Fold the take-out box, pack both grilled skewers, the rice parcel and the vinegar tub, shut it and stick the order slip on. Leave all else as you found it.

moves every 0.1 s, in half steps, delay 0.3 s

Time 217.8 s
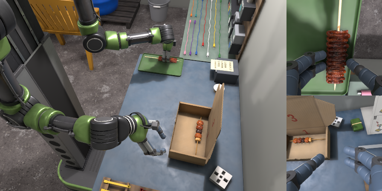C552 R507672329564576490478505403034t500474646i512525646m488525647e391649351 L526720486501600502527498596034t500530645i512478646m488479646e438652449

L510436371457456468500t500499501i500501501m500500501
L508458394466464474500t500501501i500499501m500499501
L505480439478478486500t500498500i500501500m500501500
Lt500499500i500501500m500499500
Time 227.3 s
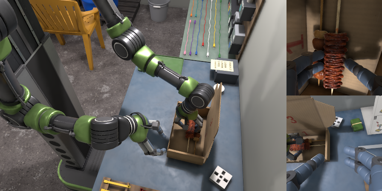C552 R507672329564576490478505403034t500474646i512525646m488525647e390649351 L545719370525597493407526526036t500528645i512474646m488475646e481636418

hold
Lt500491499m500503501
L501506503
hold
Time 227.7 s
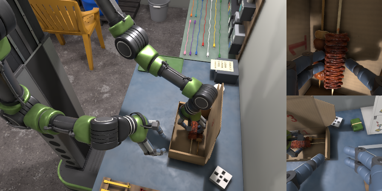C552 R507672329564577490478505403034t500474646i512525646m488525647e391649351 L547720369525596493407526526036t500529645i512476645m488476645e483634417

R502500495496498500500t500492500i500508500m500508500 L498506504t500495499i500502500m500501500
R508506486486492502500t500483500i500517500m500517500 L496504505t500500499i500500499m500500499
R516512474472484503500t500476500i500524500m500524500 L494486504500500496500t500501500i500499500m500498500
R523516464461476504500t500481500i500520500m500520500 L491458505497500488500t500503500i500497500m500497500
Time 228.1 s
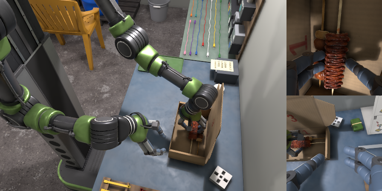C552 R507672329564577490478505403034t500474646i512525646m488525647e391649351 L547719369525596493407527526036t500529645i512476645m488476645e483634417

R525520454454470506500 L489424504495500476500t500503500i500496500m500496500
R525520450450468508500 L487398505492500468500t500508500i500490501m500491501
R526522446451466511500 L489398524491482465500t500512500i500485501m500485501
R529524445453464512500 L499416556489450466500
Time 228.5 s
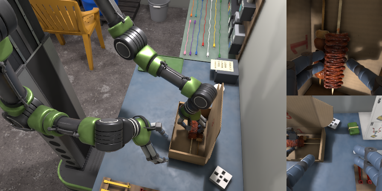C552 R510674325563576485486493401076t500453646i512546647m488546647e394650349 L547718369528596492408529526040t500531645i512474645m488474645e480637418

R532524444454460515500 L508444591486418472500
R532524444456460515500 L515466614482394481500i500496500m500496500
R532524444457458518500 L518480626479382488500
R531524446459458519500 L519486629475378493500
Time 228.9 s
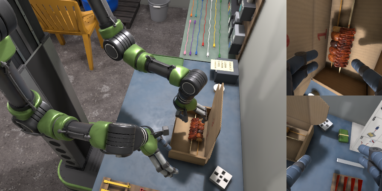C552 R515677316564573477506465407085t500449646i512551647m488551647e403651346 L546702373546589492413546515063t500542645i512461646m488461646e467645427

R536522448460456521500 L522488628473376497500
R544520456463456523500 L529488622471376500500
R554518463465456524500 L550488608468378503500
R560518470466456527500 L578492590464380506500
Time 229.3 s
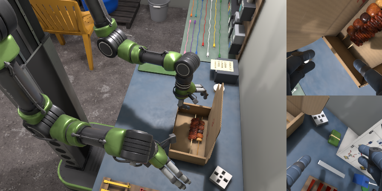C552 R520682306563573473532444423085t500449646i512551647m488551647e414652341 L550697393551585515427552456069t500544645i512457646m488458646e460649437

R565518472469456530500 L601492574461380509500
R567518473471454531500 L612494568458382510500
R567516473475456532500 L615490562454384510500
R564516474476456533500 L614482558449386510500
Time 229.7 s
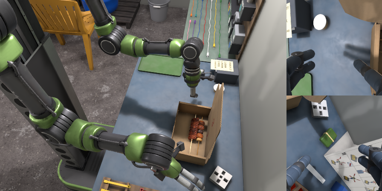C552 R530686298559576474560437451085t500449646i512551647m488551647e431650334 L559695414530591530484536408069t500544645i512457646m488458646e466648440

R558512478480462530500 L603472548452398509500
R548510482484468526500 L584468538457418507500
R530506487489480519500 L556472523469444506500
R515502491495490511500 L528482510483468503500
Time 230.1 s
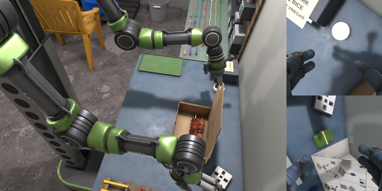C552 R540689294552582476579444476085t500449646i512551647m488551647e444646331 L576695423508598519540515409069t500544645i512457646m488458646e479643442

hold
hold
hold
hold
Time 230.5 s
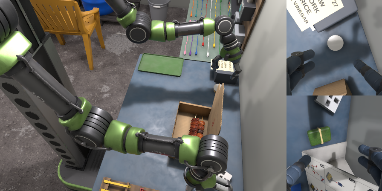C552 R547691292544587477588453492086t500449646i512551647m488551647e455641328 L588691427499600500572501430069t500544645i512457646m488458646e489638445

hold
hold
R499498502
L496498498
hold
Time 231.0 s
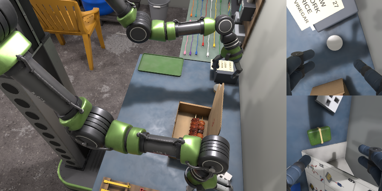C552 R547691292544587477588454492086t500449646i512551647m488551647e456641328 L588690427499600500573500432069t500544645i512457646m488458646e489637445

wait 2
R500500500 L497500501
R498508499e504508500 L497508501e502508501
R498524499e504524500 L497524501e502524501
R497544501e503540499 L497544501e503540499
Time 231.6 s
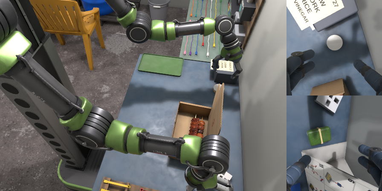C552 R547691292544587477588454492086t500449646i512551647m488551647e456641328 L588690427499600500573500432069t500544645i512457646m488458646e489638445

R497558501e503548499 L498558499e503548499
R497562501e503550499 L498560499e503550499
R498558499e503550499 L498556499e503550499
R498552499e503550499 L497552501e503550499
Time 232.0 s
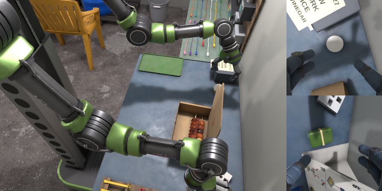C552 R547696292544587477588454492086t500449646i512551647m488551647e456644328 L588695427500600500573500432069t500544645i512457646m488458646e489641445

R498542499e504550500 L497542501e503550499
Re504540500 L497526501e504540500
R499510502
hold
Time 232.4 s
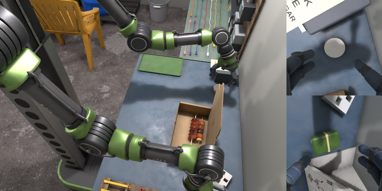C552 R547706292544587477588454492086t500449646i512551647m488551647e456653328 L588705427499600500573500432069t500544645i512457646m488458646e489650445

R497500501
hold
hold
R504510495502500514500
R512520492507498529500
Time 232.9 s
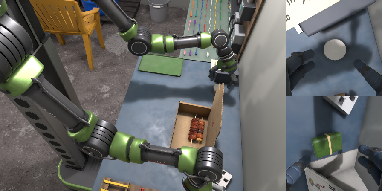C552 R547708292544587477588454492086t500449646i512551647m488551647e456658328 L588708427499600500573500432069t500544645i512457646m488458646e489655445

R519528491510498542500
R519532491512498547500
R514536493509500539500
R507538494507500529500
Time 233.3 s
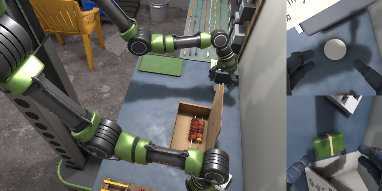C552 R548711291535591479592463492086t500449646i512551647m488551647e460656327 L588708427500600500573500432069t500544645i512457646m488458646e489655445

R498538499503500517500
R496534500
R495524502
hold
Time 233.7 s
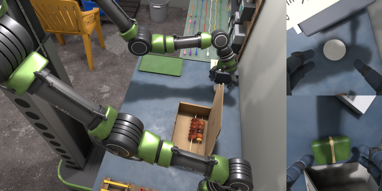C552 R551718290514598484598484491086t500449646i512551647m488551647e478641322 L588708427499600500573501432069t500544645i512457646m488458646e489655445

hold
hold
Rt500499500
hold
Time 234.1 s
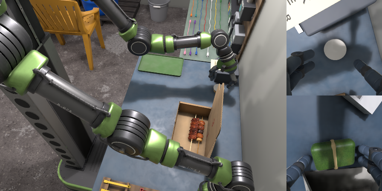C552 R551721290512598484599486491086t500448646i512551647m488551647e483635320 L588708427500600500573500432069t500544645i512457646m488458646e489655445

Rt500508500i500492500m500493500
R496502500t500512500i500488500m500489499
Rt500512500i500488500
Rt500512500i500489500m500489500
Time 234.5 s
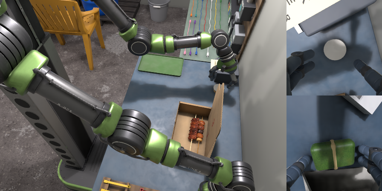C552 R551721290512598484599487491086t500448645i512551647m488551647e483635320 L588708427499600500573500432069t500544645i512457646m488458646e489655445

Rt500503500i500499500m500499500
Rt500506500i500498500m500498500
Rt500509500i500496500m500497500
Rm500496500
Rt500510499i500492499m500493499
Rt500510499
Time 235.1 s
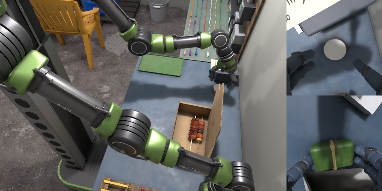C552 R551721290512598485599487491070t500456645i512542647m488543647e483635320 L588708427500600500573500432069t500544645i512457646m488458646e489655445

Rm500492499
Rm500493500
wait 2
R497490501500500496500
R492474503498500486500
R489456506495500478500
R476446509492500468500
R467442514491500461500
R459442519489502456500
